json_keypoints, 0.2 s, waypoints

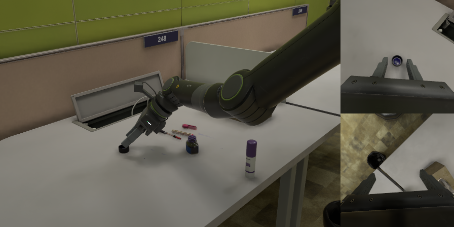R 603 55 1053, 0 0 -100, 0 100 0, 110. L 542 696 862, 18 68 -71, 97 -26 0, 46. Camera -419 686 1316, 92 -11 -37, -13 -99 -3
{"right": {"points": [603.0, 55.2, 1172.6, 602.7, -10.1, 1052.8, 602.8, 119.9, 1052.5]}, "left": {"points": [520.6, 614.1, 947.3, 574.3, 687.4, 862.3, 510.5, 704.3, 862.2]}}

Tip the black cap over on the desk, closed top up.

{"right": {"points": [602.7, 54.9, 1172.4, 602.4, -10.2, 1052.5, 602.6, 119.8, 1052.3]}, "left": {"points": [524.9, 625.8, 920.5, 578.8, 699.1, 835.6, 514.9, 716.0, 835.4]}}
